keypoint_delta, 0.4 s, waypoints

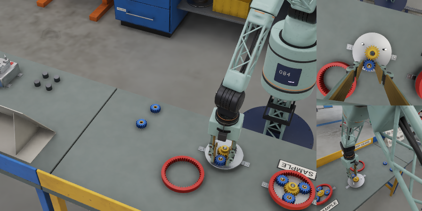R 249 1429 1148, 0 100 0, 94 0 -33, 49. Camera 1479, 0 70 71, 100 1 0

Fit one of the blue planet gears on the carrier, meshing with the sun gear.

R500499500488501504512501496
